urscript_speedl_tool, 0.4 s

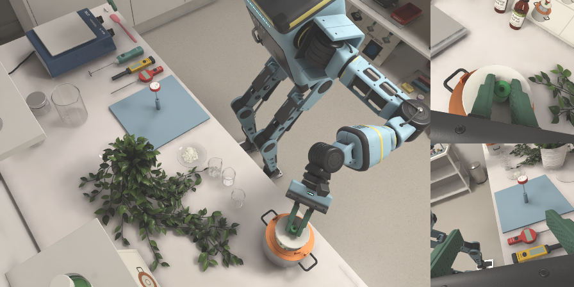R -258 865 1134, 51 44 -74, -84 8 -53, 110. L 245 986 371, -37 57 -73, -90 -2 43, 20. Camera 2022, 3 84 54, 100 -4 0

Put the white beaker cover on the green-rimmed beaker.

speedl(in_tool([0.000, 0.000, 0.000, 0.00, 0.00, 0.00]), a=5) # right
rq_move(0) # right
speedl(in_tool([0.012, 0.000, -0.015, 0.00, 0.01, 0.01]), a=5) # left
rq_move(134) # left
